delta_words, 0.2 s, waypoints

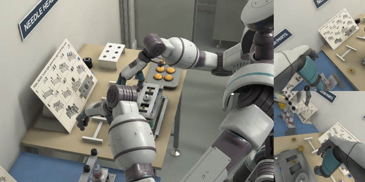R -56 1183 1430, -2 100 1, -95 -2 -30, 44, tips 21 26 153, 33 90 155, 9 90 154. L -171 1085 1076, -1 100 -1, 91 0 -41, 119, tips 22 14 152, 30 -130 153, 6 -130 155. Base. Camera 1349, -2 64 77, 100 3 0

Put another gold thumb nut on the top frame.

R down 20 away 100 cw 1 tipright 1 close 1t500500500i500500500m500500500 L left 1 near 1 tipaway 0t500500500i500500501m500499500 B500500500
